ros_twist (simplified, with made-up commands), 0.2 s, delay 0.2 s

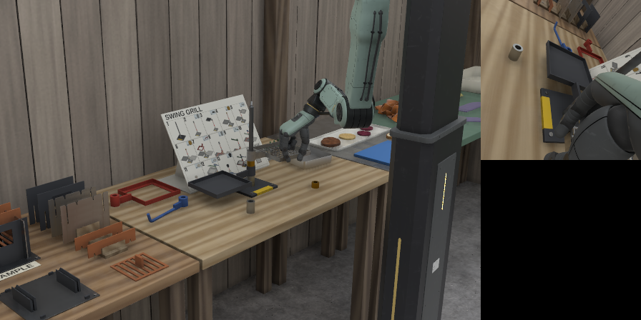R 441 -183 118, 0 0 -100, 58 82 0, 11, tips 20 34 149, 21 77 150, 8 52 89, -13 48 80. Base. Camera -789 1688 887, 58 -74 -33, -79 -62 0

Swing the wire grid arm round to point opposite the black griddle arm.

twist: {linear: {x: 0.009, y: -0.014, z: -0.002}, angular: {x: 0.00, y: 0.00, z: 0.00}}
gripper: {position: 0.011}
thumb: {thumb_x: 0.000, thumb_y: 0.000, thumb_z: 0.000}
index: {index_x: 0.000, index_y: 0.000, index_z: 0.000}
middle: {middle_x: 0.000, middle_y: 0.000, middle_z: 0.000}
ring: {ring_x: 0.000, ring_y: 0.000, ring_z: 0.000}
cmd_vel: {linear: {x: 0.000, y: 0.000}, angular: {z: 0.00}}
